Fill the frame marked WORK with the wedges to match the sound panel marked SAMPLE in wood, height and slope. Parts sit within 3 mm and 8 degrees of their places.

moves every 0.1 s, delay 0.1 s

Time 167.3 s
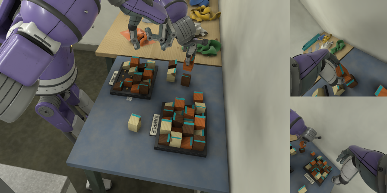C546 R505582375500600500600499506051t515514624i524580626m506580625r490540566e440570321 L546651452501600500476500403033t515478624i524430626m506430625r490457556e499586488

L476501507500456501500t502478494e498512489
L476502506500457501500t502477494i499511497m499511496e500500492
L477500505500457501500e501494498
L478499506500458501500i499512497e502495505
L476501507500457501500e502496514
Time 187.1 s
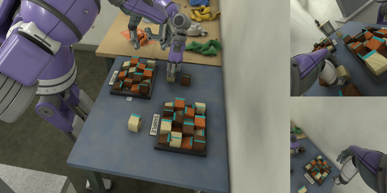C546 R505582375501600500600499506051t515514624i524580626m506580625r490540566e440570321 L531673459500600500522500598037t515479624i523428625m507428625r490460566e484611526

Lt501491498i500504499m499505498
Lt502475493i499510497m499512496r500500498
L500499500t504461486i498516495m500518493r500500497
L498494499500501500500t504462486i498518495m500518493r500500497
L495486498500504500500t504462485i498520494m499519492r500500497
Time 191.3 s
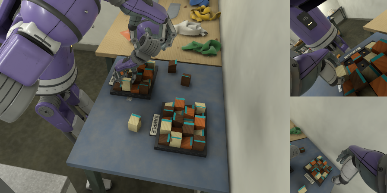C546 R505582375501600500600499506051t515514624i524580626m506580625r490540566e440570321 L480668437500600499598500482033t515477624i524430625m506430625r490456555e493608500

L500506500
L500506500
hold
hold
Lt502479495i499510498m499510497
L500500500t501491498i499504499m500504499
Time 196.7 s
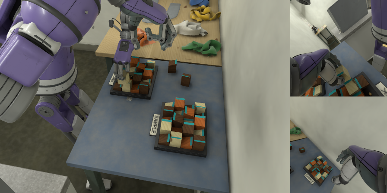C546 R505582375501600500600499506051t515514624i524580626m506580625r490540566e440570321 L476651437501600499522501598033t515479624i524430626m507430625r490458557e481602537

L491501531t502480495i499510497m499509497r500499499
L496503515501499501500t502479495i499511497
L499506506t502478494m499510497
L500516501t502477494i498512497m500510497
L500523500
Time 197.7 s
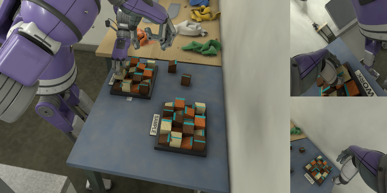C546 R505582375501600500600499506051t515514624i524580626m506580625r490540566e440570321 L472661449500600500518500598033t515478624i524430625m506430625r490457556e473606545

L500500500
L500501500
L500503500
L500505499499500500500
L500505499
L500505500
L500506501
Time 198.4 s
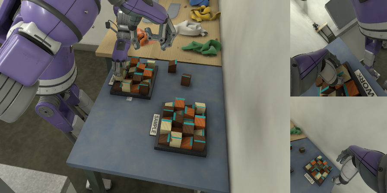C546 R505582375501600500600499506051t515514624i524580626m506580625r490540566e440570321 L472663448500600499518501598033t515478624i524430625m506430625r490457556e472608545

L500506500e500500500
L500506500
L500505500
L499506500
L500506500
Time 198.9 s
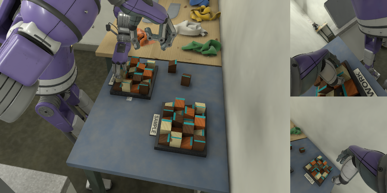C546 R505582375501600500600499506051t515514624i524580626m506580625r490540566e440570321 L472666449500600499518501598033t515478624i524430625m506430625r490457556e472609545

L500506500
L500505500
L500505500
L500506500
L500506500
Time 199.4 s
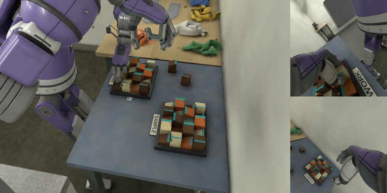C546 R505582375501600500600499506051t515514624i524580626m506580625r490540566e440570321 L472669449500600499518501598033t515478624i524430625m506430625r490457556e471610545

L500504500
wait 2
L500500500t501486497i499507498m500506498
Lt500498500i500501500m500501500
L500499500t500501500i500499500m500499500
Lt500501500i500499500m500499500
L500497500t500501500i500498500m500498500
L500493500t500502500i500497500m500497500
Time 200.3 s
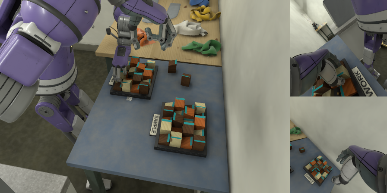C546 R505582375501600500600499506051t515514624i524580626m506580625r490540566e440570321 L472670448500600499518501598037t515481625i524429625m507428626r490457556e471611545

L501486500t500504500i500496500m500496500r500501503
L501482500t500502500i500498500m500498500r500501505e506489501
L502481500500504501500t500504500i500494500m500495500r500502506e509486499
L505482500500510501500r500501506
L511487500501520500500r500501505
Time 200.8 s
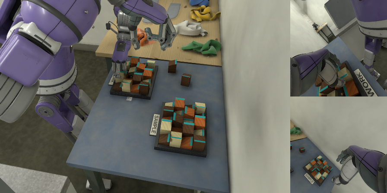C546 R505582375501600500600499506051t515514624i524580626m506580625r490540566e440570321 L473662449499600499522501598047t515485625i524422625m507423626r490459561e474605545

L517494500501530500500i500499500
L521497500500537500500
L523498500500541500500r500500501
L523499500500543500500
L523500499500543500500
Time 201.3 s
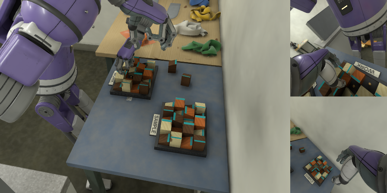C546 R505582375501600500600499506051t515514624i524580626m506580625r490540566e440570321 L482659449500600500574500568051t515486625i524420625m507421626r490460566e486602531

L523500499500543500500
L523500500501543500500
L523501501501543499500
L523501500501543499500
L523501500501542499500
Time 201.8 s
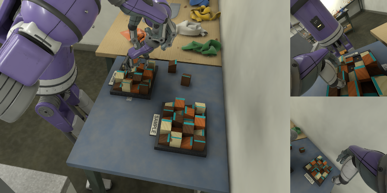C546 R505582375501600500600499506051t515514624i524580626m506580625r490540566e440570321 L495659449499600500600501496051t515486625i524420625m507421626r490460566e495599509

L523501500501542499500e509481462
L523501501501542499500e507474465
L524500501500543498500e505473468
L523500501500544499500e502479474
L523501501500543499500e501484480
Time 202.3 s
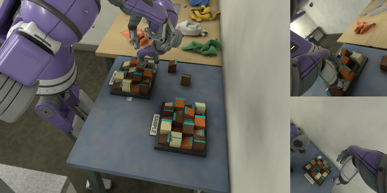C546 R505582375501600500600499506051t515514624i524580626m506580625r490540566e440570321 L507659449499600500569500427051t515486625i524420625m507421626r490460566e498588491

L523500500500542499500e500493489
L523500500500542499500e501495496
L522501500500543499500
L523500501500543499500
L523499501500542499500
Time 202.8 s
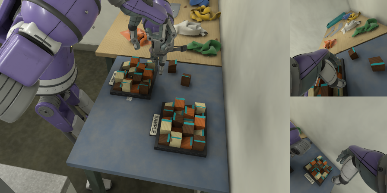C546 R505582375500600500600500506051t515514624i524580626m506580625r490540566e440570321 L519659450500600500497500400051t515486625i524420625m507421626r490460566e499583489

L522500500500542500500
L523500500500543500500
L522500500499542500500
L522500501499541500500e499496530
L523500501499542500500e497501535
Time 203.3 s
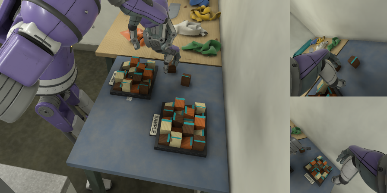C546 R505582375501600500600499506051t515514624i524580626m506580625r490540566e440570321 L531659450500600500427500431051t515486625i524420625m507421626r490460566e499576499

L522501501499542500500e496501535
L522500500499542500500
L522501500499541500500
L522499500499540499500
L519500501499534499500
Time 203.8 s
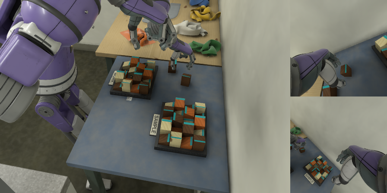C546 R505582375501600500600499506051t515514624i524580626m506580625r490540566e440570321 L543659450500600501400500500051t515486625i524420625m507421626r490460566e496575514

L514501501499526500500
L508506500499515501500
L504510500499507500500
L501513500
L500511500
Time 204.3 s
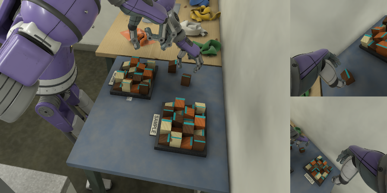C546 R505582375501600500600499506051t515514624i524580626m506580625r490540566e440570321 L548662450500600500406500534051t515486625i524420625m507421626r490460566e495576517

L500507500
hold
L500500500
hold
L500500500
L500505500
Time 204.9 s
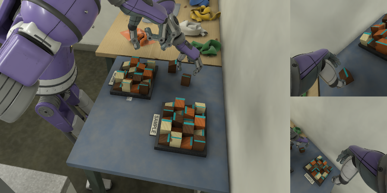C546 R505582375501600500600499506051t515514624i524580626m506580625r490540566e440570321 L548665451500600500406500533051t515486625i524420625m507421626r490460566e496578517

L500510500t500497500i500502500m500502500
L500515500500499501500t500494499m500503499
L500518500t500498500i500502500m500502500
L500516500t500496500i500507500m500505500
L500509500t500496500i500505500
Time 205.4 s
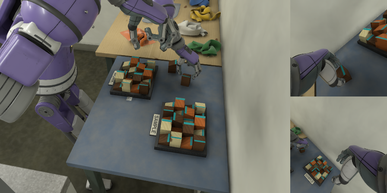C546 R505582375501600500600499506051t515514624i524580626m506580625r490540566e440570321 L548672450499600500405499532043t515482624i524424626m507424625r490460566e496583515

L500504501i500505500m500505500
Lt500496500i500505500m500505500
Lt500499500i500501500m500501500
Lt501484496i499507498m499507497r500500498
L500499500t503469491i498514496m499513495r500500497
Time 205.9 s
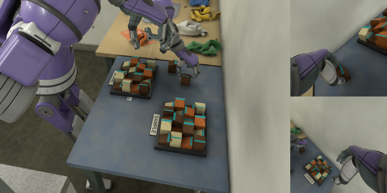C546 R505582375501600500600499506051t515514624i524580626m506580625r490540566e440570321 L548673451499600500405499532035t515478624i524429625m506429625r490460566e496584515

L499494500500498500500t504464486i498518494m499517493r500500497
L497486500500493499500t504465487i498518495r500500497
L493471501500483500500i498519494m500518493r500500497e500482501
L488457501500474500500t503467488i498519495m500517494r500500497e500474497
L483455501500465500500t502469490i499517496m499516495r500500497e501474491
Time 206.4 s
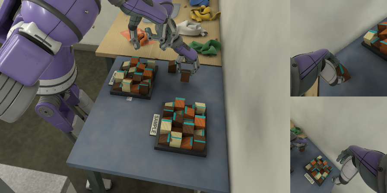C546 R505582375501600500600499506051t515514624i524580626m506580625r490540566e440570321 L545662451500600500401500510032t515476624i523429625m507429625r490460560e496577516

L481462501500459500500t502472491i499515496m499514495r500499497
L480478501501457501500t502475493i499514497m499513496
L480491501501457501500t502478494i499512497m500511496r500499498
L479498502501456501500t501480495i499511498m500510497r500499498
L480500502501456500500t501481495i499510498
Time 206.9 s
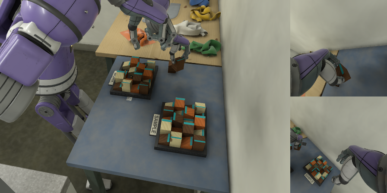C546 R505582375500600500600500506051t515514624i524580626m506580625r490540566e440570321 L535651452500600499421499438033t515477624i524430625m507429625r490458556e498574505

L480500501500456500500t501482496r499499499
L479501501500456501500t502481495m499509497e502511476
L479501502500456501500t502480495m499510497r500499500e501502477
L480501502501456501500e500495478
L480500501501456500500t502478494i499511497
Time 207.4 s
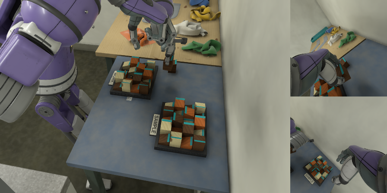C546 R505582375501600500600499506051t515514624i524580626m506580625r490540566e440570321 L524651453500600499490499401033t515478624i524430626m506429625r490457556e499577493

L480500501500456500500m500511497
L480500502500456501500
L481500503500456501500t502477494
L480501502500457501500
L480500502500456500500
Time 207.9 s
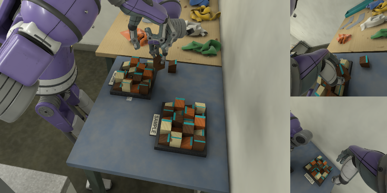C546 R505582375501600500600499506051t515514624i524580626m506580625r490540566e440570321 L514651454501600500565500424033t515478624i524430625m507429625r490457556e499583495

L481500502500457500500
L480500502499456500500t503478494
L479501502499456501500
L480500503499456501500
L480500502499457500500
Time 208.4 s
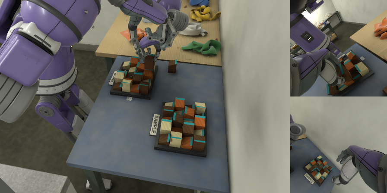C546 R505582375501600500600499506051t515514624i524580626m506580625r490540566e440570321 L503651455501600501600499492033t515478624i524430625m507430625r490457556e497587512

L480500502499456500500
L480500502499456500500
L480500502499457500500
L480500502499457500500
L480500502499456500500
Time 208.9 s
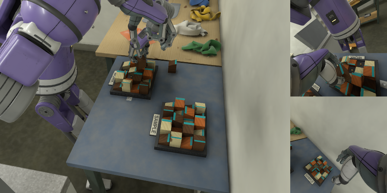C546 R505582375501600500600499506051t515514624i524580626m506580625r490540566e440570321 L493651456501600502576498565033t515478624i524430625m507430625r490457556e487587534

L481500502499457500500
L482500502499460500500e477489531
L485499502499469500500
L489500501499478500500
L494503500499488500500
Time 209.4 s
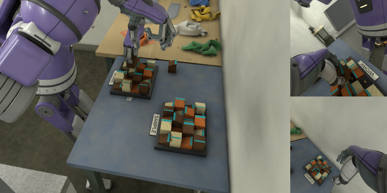C546 R505582375501600500600499506051t515514624i524580626m506580625r490540566e440570321 L484651457500600501522499598033t515478624i524430625m507430625r490457556e477583548

L498506500
L500515500
L500523500
L500521500
L500514500
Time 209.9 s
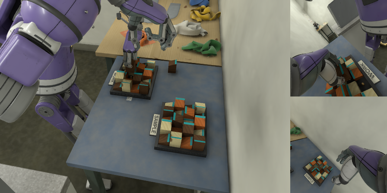C546 R505582375501600500600499506051t515514624i524580626m506580625r490540566e440570321 L484659457500600501519499598033t515478624i524430625m507430625r490457556e476588548

hold
hold
L500500500
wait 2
L500501500500499500500
L500502500
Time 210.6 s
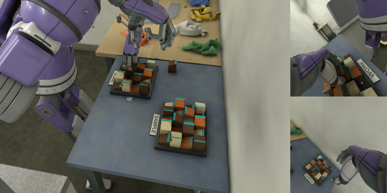C546 R505582375501600500600499506051t515514624i524580626m506580625r490540566e440570321 L484661457500600501519499598033t515478624i524430625m507430625r490457556e476589548

L500504500
L501505500
L500506499e502500498
L500506499
L500505500
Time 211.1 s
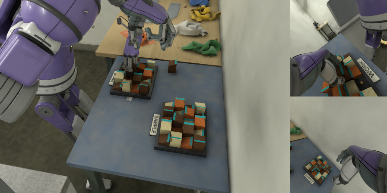C546 R505582375501600500600499506051t515514624i524580626m506580625r490540566e440570321 L484663456500600501518499598033t515478624i524430625m507430625r490457556e477589547

L500506500
L500506500
L500506500
L500505500
L500505500
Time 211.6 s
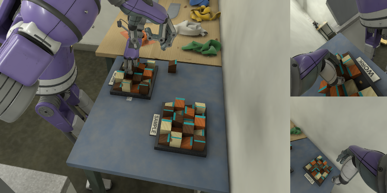C546 R505582375501600500600499506051t515514624i524580626m506580625r490540566e440570321 L484666456500600501518499598033t515478624i524430625m507430625r490457556e477591547

L500506500
L500506500
L499506500
L500506501
L500504501
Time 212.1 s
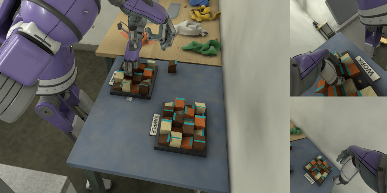C546 R505582375501600500600499506051t515514624i524580626m506580625r490540566e440570321 L484669456500600501518499598033t515478624i524430625m507430625r490457556e477593546

L500502500
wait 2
L500500500t501484497i499507499m500507498
Lt500495499i500502499m500502499
L500500500t500501500i500499500m500499500
L500499500t500501500i500499500m500499500
L500496500t500502500i500498500m500498500
L500492500t500502500i500498500m500498500
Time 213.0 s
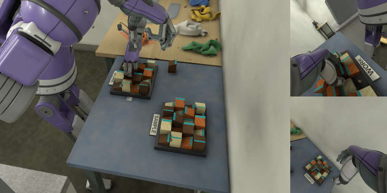C546 R505582375501600500600499506051t515514624i524580626m506580625r490540566e440570321 L484670456500600501518499598037t515480625i524428625m507428625r490457556e477593546

L500487500t500504500i500496500m500496500r500501502
L501483500t500502500i500497500r500501505
L505481501t500504500i500494500m499494500r500501505e500487503
L511482504r500501505e499486503
L526488509500499500500i499497500r500501505e498491503
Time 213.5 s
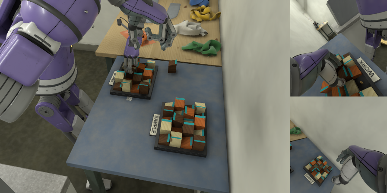C546 R505582375501600500600499506051t515514624i524580626m506580625r490540566e440570321 L485662457500600501518499598047t515484624i524422625m506422626r490458561e476588548

L542495514r500501504e499497502
L556499520500498500500r500501503
L563499522500498500500
L565500523500498500500
L566500522500498500500
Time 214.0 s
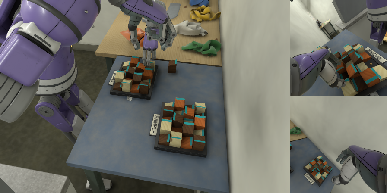C546 R505582375501600500600499506051t515514624i524580626m506580625r490540566e440570321 L511659466500600500515500599051t515486624i523420625m506420626r490460566e478589546

L555500519
L543501515500499499500
L526506509
L511511504
L503512501
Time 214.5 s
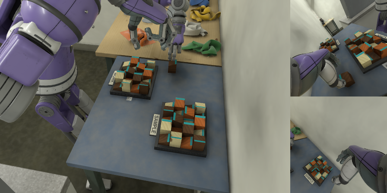C546 R505582375501600500600499506051t515514624i524580626m506580625r490540566e440570321 L534661475500600499513501599051t515486624i523420625m506420626r490460566e483593539

L501511500
L500507500
hold
L500500500
hold
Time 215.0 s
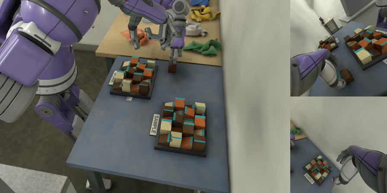C546 R505582375501600500600499506051t515514624i524580626m506580625r490540566e440570321 L534664475500600500513500599051t515486624i523420625m506420626r490460566e483594538

L500501500
L500505500500499501500
L500510500t500498500i500502500m500503500
L500515500t500494500
L500518500t500498500
L500515500t500494500i500506500m500505500
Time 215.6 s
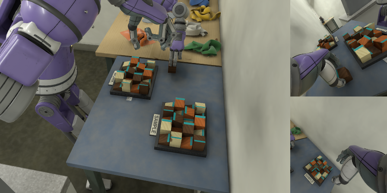C546 R505582375501600500600499506051t515514624i524580626m506580625r490540566e440570321 L534670475499600500512500599045t515482625i523422625m506423625r490460566e484597537

L500510500i500510500m500505500
Li500505500m500505500
Lt500496500i500502500m500505500
Lt500492499i500504499m500504499
Lt502477494i499512497m500510496r500500497
Lt504464487i498519495m500516493
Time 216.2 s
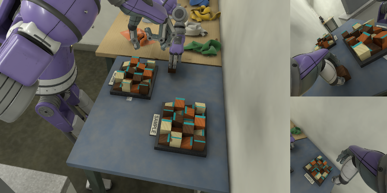C546 R505582375501600500600499506051t515514624i524580626m506580625r490540566e440570321 L534673475500600500512500599035t515478625i524429625m506429626r490460566e484599536

L500495500t503466488i498518495r500500497
L498487500500501500500i498518495m499516494r500500497
L491472499500507500500t503470490m499515495
L482458498500515500500t503472491i498516496m499514495r500500497
L470450496500525500500t502475493i499514497m500512496r500499497
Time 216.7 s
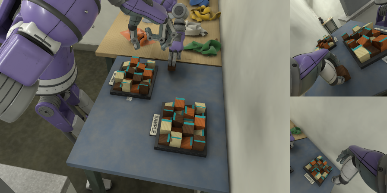C546 R505582375501600500600499506051t515514624i524580626m506580625r490540566e440570321 L531665474500600500519500598032t515477624i524430625m506429625r490460561e483593539

L459453496500533500500t502478494i499512497m500511497
L452466496500539501500t502480494m500510497r500499497e502481502
L449480496501542501500t502482495i498511497m499509497r500499498
L447491494501543501500t502483496i498510498
L448497494500542501500t502480495i499511498r500499499
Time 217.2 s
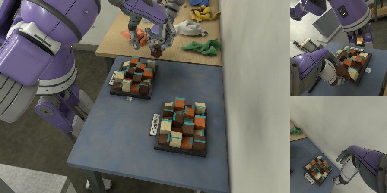C546 R505582375500600500600500506051t515514624i524580626m506580625r490540566e440570321 L508647472501600500575499567033t515478624i524430625m506429625r490458557e484585540

L447500495500542502500t502477494i499512497m500510497
L448501495500542501500t502476494i499513497m500511497
L452500496500539501500
L460500497501533501500t502477494m500510497
L471501497501523501500
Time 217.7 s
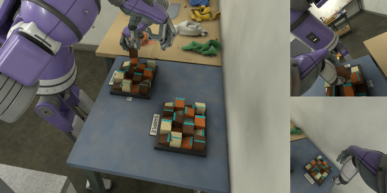C546 R505582375501600500600499506051t515514624i524580626m506580625r490540566e440570321 L482646469501600500600499500033t515478624i524430626m506429625r490457556e488585533

L483503498500514501500t502479494i498511497
L492511499
L498519500t502480495m499509497
L500527500e500511496
L500529500500500500500t502479494
